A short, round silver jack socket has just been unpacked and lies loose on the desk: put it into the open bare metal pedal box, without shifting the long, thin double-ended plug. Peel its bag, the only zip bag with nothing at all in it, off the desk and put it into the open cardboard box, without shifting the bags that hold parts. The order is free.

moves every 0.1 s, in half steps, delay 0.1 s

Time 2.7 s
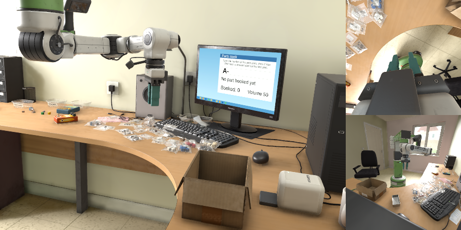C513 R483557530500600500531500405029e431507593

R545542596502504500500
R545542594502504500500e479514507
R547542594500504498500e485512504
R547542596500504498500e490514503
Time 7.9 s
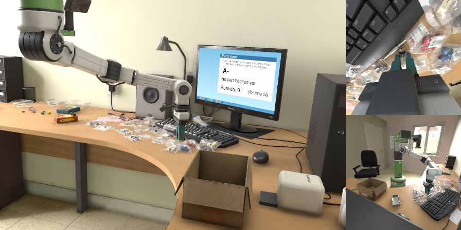C513 R511607591500600500525500403018e429533589

R500448500e499474510
R500446498e497472510
R498458500
R498480500
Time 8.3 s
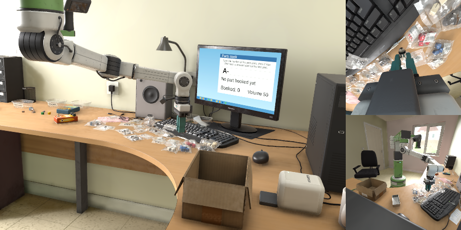C513 R511596591500600500525500403018e429526591

hold
R500500500
hold
hold
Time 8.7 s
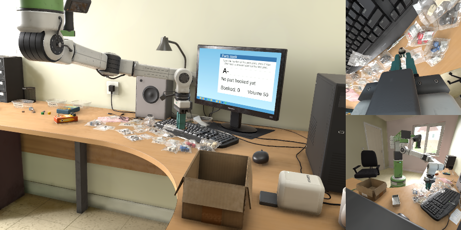C513 R511595591500600500525500403018e428526591

hold
hold
hold
hold
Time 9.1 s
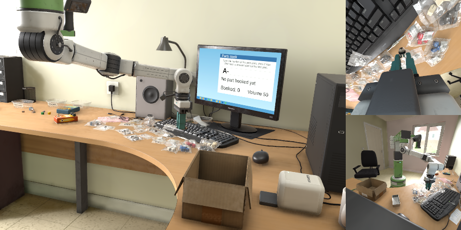C513 R511595591500600500525500403018e428526591

hold
R508498481500498500500
R519498462
R529496445500496500500
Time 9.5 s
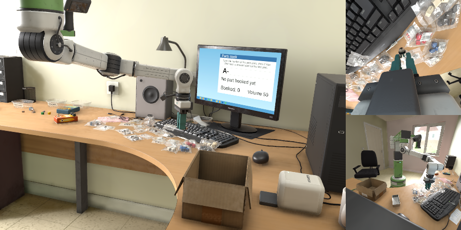C513 R512595589500600500526500403018e429526591

R534496436
R542494423500496500500e545496475
R547494413500496500500e554494468
R547494409500494500500e555496464
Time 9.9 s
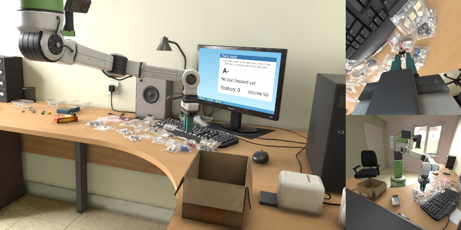C513 R520594574500600500529500404018e437526587

R548496407e557500459
R548496407498496500500e558500455
R548494407500494500500e558498451
R548494407500494500500e559500445
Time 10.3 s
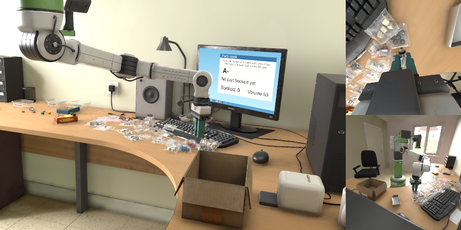C513 R530593555500600500532500405018e449525578

R550494407500496498500e557496443
R548496407500496498500e558494437
R548496407500494500500
R547500409
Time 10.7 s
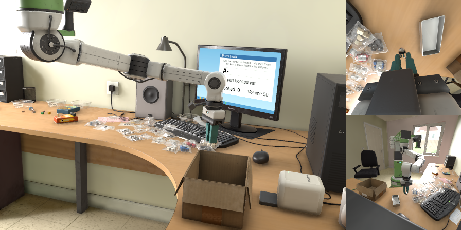C513 R540592535500600500536500407018e462525566

R545508415
R534530434
R522550456500500498500
R511558479
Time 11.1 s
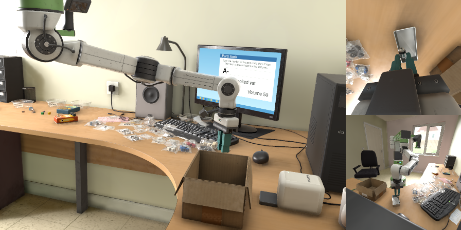C513 R549596519499600500537500407018e472526550

R503552492
R502538500
R500526502500500500510
R500512500500500500507
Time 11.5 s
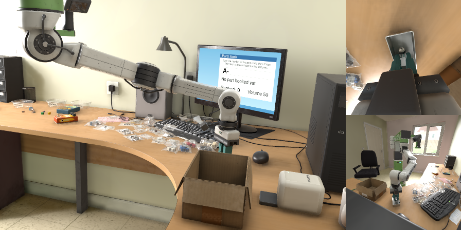C513 R550607518500600500537500407018e473532544

hold
hold
hold
hold
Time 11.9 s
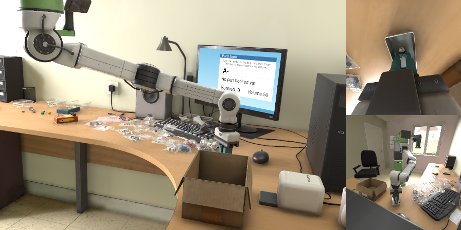C513 R550607518500600500537500407018e473532544

hold
hold
hold
hold
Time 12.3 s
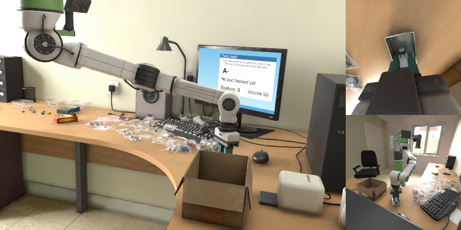C513 R550607518500600500537500407025e473532544

hold
hold
R500482500e501486506
R498464500e502476514
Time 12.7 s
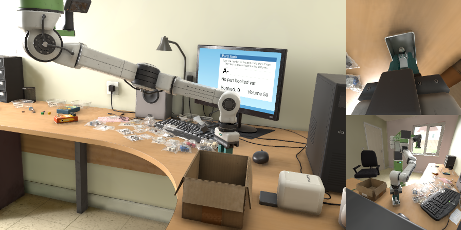C513 R550607518500600500537500407025e473532544

R496444503
R489436511500498500500
R470440533500496500500
R447458554500494500496
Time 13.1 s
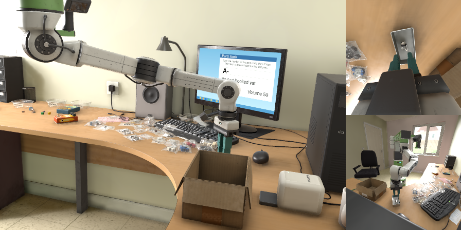C513 R547594521500600500538500408025e471526552

R433478570500492500500e442494592
R428492574500490502500e433498588
R426500576500490502500e430506580
R426504578500490502500e426510574
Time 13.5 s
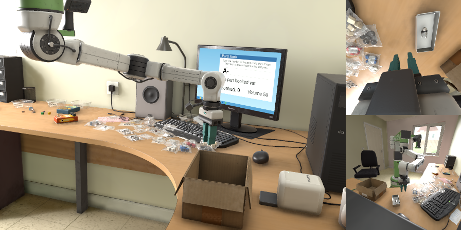C513 R534591534500600500543500410022e461525567

R426502576500490500500e423508569
R426502576500490500500e422506563
R426500576500488502500e420504557
R426502576500488502500e417502552
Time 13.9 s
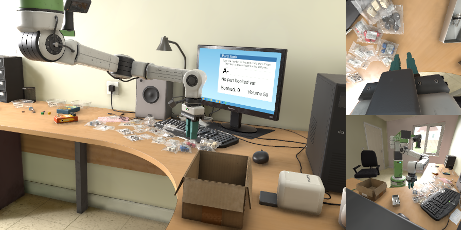C513 R516592552501600500551500414021e440527585

R426502574500490502500e418502546
R431500572500490500500e418500540
R438500565500490500500e428500531
R447500556500492502500e439500523
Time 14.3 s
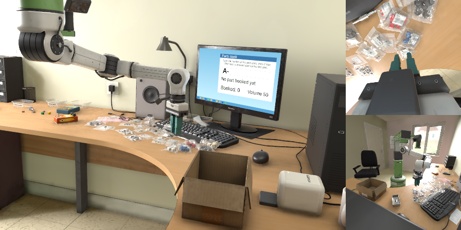C513 R503592565501600500557500418021e427527592

R459502541e454498516
R470500529500498500500
R486500514
R495498505
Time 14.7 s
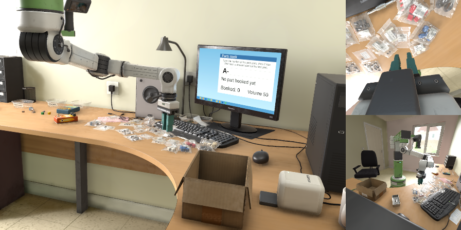C513 R495592573500600500559500420021e416527595

hold
hold
hold
hold
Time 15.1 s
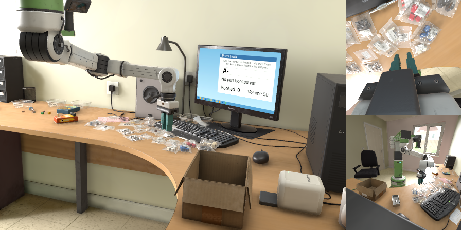C513 R495592574500600500559500420021e415527596

hold
hold
hold
hold
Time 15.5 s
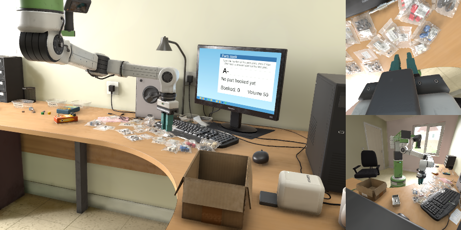C513 R495592574500600500559500420021e415527596

R500512500
R500526498
R500538498
R498544500
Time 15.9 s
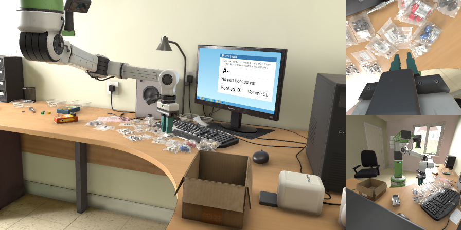C513 R495596573500600500559500419021e415529595

R498546500
R498544500
R500538498
R500530500
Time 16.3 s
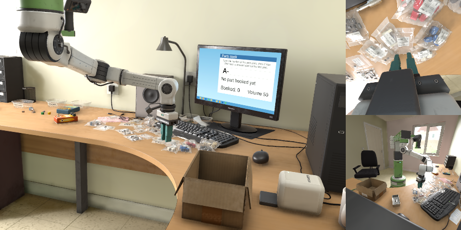C513 R495606573500600500559500420021e415534594

R500522500
R500514500e502502498
R500508500e502496500
hold
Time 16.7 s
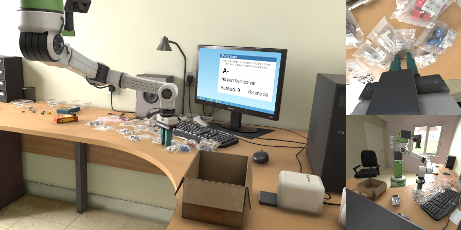C513 R495610574500600500559500419021e416536593

hold
hold
R500502500500500500490
R500502500500500500490
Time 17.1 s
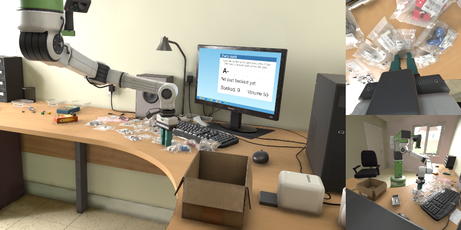C513 R495610574500600500559500420021e416536593

R500502500500500500490
hold
hold
R498502500500500502494
